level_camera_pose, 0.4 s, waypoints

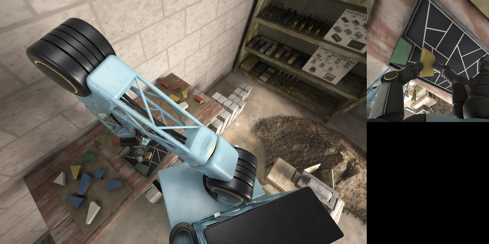R -251 933 333, 1 100 3, 7 -3 100, 21, tips 0 -23 175, 30 121 160, 0 21 178, -30 119 162. Base. Camera 1024, 0 85 52, 100 0 0
R437733333501600503507497600021t500500500i500500500m500500500r500500500 B500500500

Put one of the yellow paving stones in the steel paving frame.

R437729334500600504507496600006t500511496i500501499m500476489r500503497
